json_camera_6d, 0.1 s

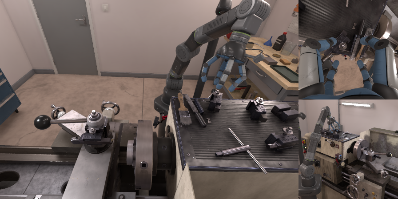R 259 -62 586, -31 90 32, -90 -38 20, 84, tips 0 -50 146, 51 0 147, 0 50 147, -51 0 147. Camera 633, 5 -78 -62
{"arm": {"position": [0.259, -0.062, 0.586], "rotation": [-0.297, 0.228, -0.927, -0.905, -0.378, 0.197], "gripper": 0.084, "thumb": [0.000, -0.050, 0.146], "index": [0.051, 0.000, 0.147], "middle": [0.000, 0.050, 0.147], "ring": [-0.051, 0.000, 0.147]}}

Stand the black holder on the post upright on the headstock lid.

{"arm": {"position": [0.244, -0.088, 0.579], "rotation": [-0.294, 0.148, -0.944, -0.906, -0.357, 0.226], "gripper": 0.083, "thumb": [0.000, -0.050, 0.146], "index": [0.050, 0.000, 0.147], "middle": [0.000, 0.050, 0.147], "ring": [-0.050, 0.000, 0.147]}}
